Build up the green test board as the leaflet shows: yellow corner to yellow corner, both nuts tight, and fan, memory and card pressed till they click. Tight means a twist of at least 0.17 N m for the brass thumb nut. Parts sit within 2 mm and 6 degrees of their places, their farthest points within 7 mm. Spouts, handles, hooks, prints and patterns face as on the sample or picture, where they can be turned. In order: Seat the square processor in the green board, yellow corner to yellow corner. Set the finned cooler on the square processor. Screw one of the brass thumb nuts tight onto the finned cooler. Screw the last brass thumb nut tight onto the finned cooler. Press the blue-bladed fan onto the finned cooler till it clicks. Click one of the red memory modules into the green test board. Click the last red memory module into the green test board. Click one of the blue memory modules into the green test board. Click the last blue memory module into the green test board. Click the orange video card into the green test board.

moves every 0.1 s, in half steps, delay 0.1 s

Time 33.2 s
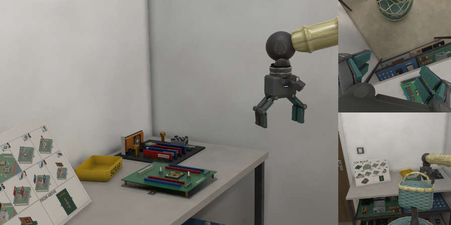C513 R579604655500600500406500465112e695525627

hold
B500500503
B500500510
B500500519
B500500529
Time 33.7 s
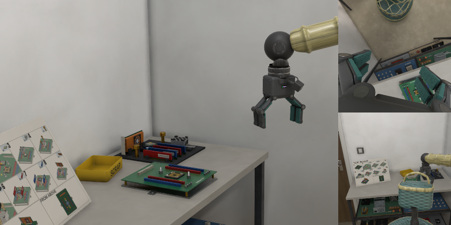C513 R577604654499600500407499463112e693525628

R496500498 B500500539
B500500547
B500500554
R499500497 B500500562
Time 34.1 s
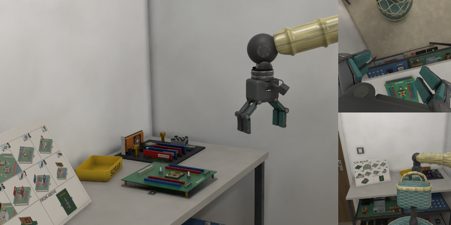C513 R562604640499600500412500452112e682525629

B500500568
B500500572
B500500576
B500500578
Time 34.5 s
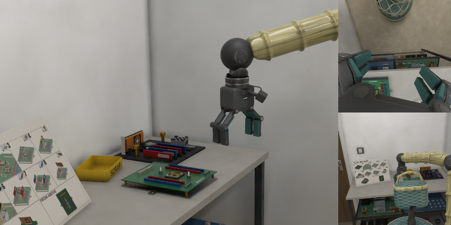C513 R541604613500600500425500434112e662525628

B500500580
B500500580
B500500579
B500500576
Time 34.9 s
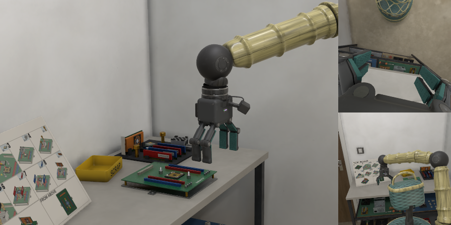C513 R525604578500600500443500418112e638525621

B500500572
B500500567
B500500562
B500500555
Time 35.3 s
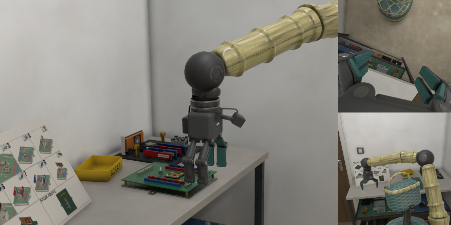C513 R518604544500600500462500408112e619525610

B500500548
B500500539
R501500503 B500500530
B500500521
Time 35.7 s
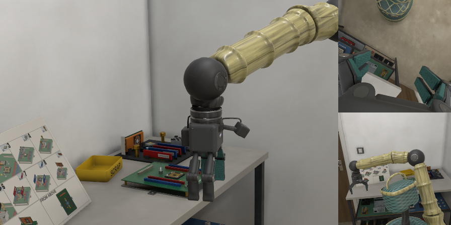C513 R517604522500600500475500403112e607525601

B500500511
R501498503 B503500504
B511500504
B522500509
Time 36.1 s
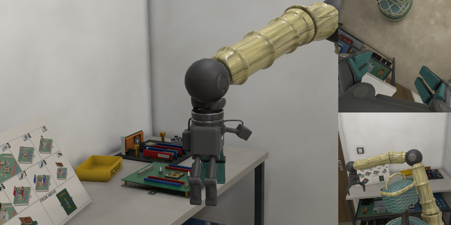C513 R517603518499600500478500402112e604525598

B534500514
B544501518
B551501522
R497502496 B558501524
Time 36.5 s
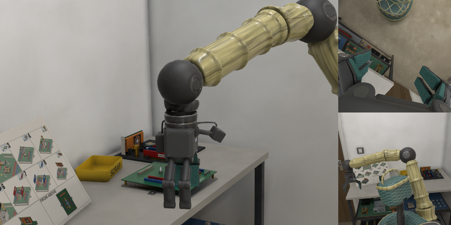C513 R502604513499600500483499401112e587525598

B563502526
B564502527
B564502525
B561501524
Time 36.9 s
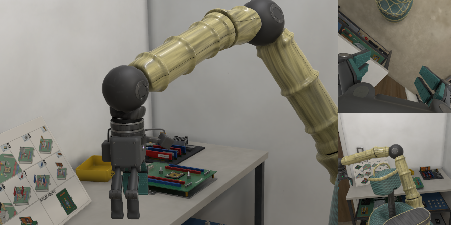C513 R476604504500600500491500400112e556525596

B556501523
B549501521
B539501517
R504498502 B529501512
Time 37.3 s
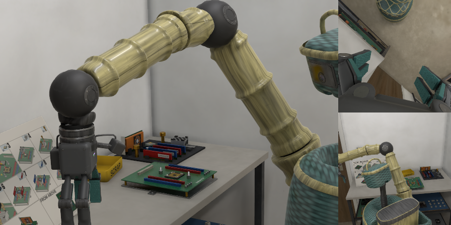C513 R455604495500600500497500400112e527525592

B518500506
B507500500
B503500492
B506500479
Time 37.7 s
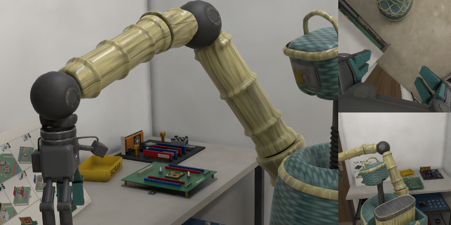C513 R450604493500600500499500400112e517525590

R496500503 B510500465
B514500452
B517499442
B520499433
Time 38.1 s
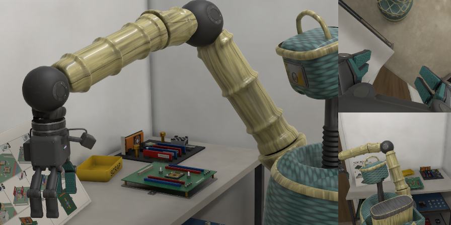C513 R440604512500600500487500401112e519525598

R499500502 B521499429
B522499427
R502500501 B523499426
B522499428
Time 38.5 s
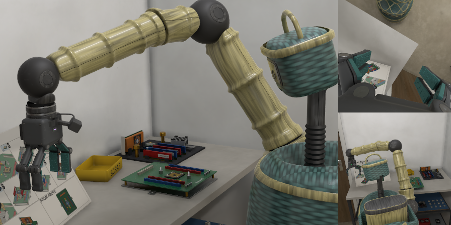C513 R429604549500600500466500406112e524525616

B520499434
B517499442
B514499452
B511499465
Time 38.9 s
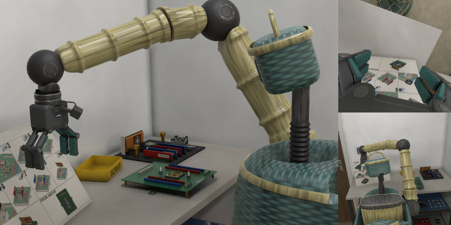C513 R426604583500600500449499414112e533525631

R500498496 B507500479
hold
R501500494
hold
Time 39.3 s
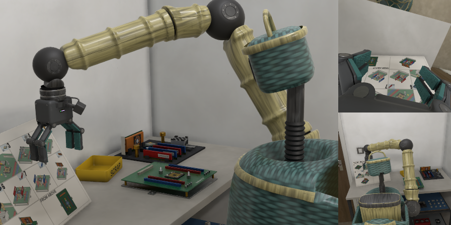C513 R427604592499600500444499417112e537525636

hold
hold
R500498500
hold
hold
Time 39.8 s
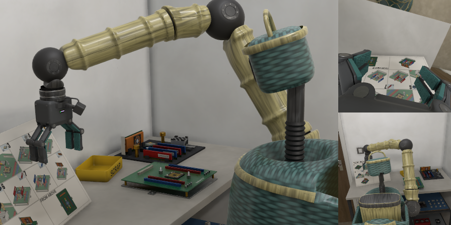C513 R426604591499600500444500417112e537525635

R503500504
R509498522
R518494549
R531492582500502500500e542498551
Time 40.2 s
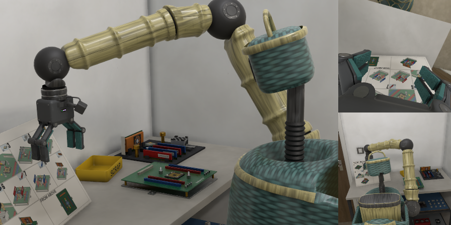C513 R428603595499600500444500417112e538525636

R541492607500504500500e554500567
R545490618500504500500e560502569
R545490618500504500500e561504566
R545490618e561506563
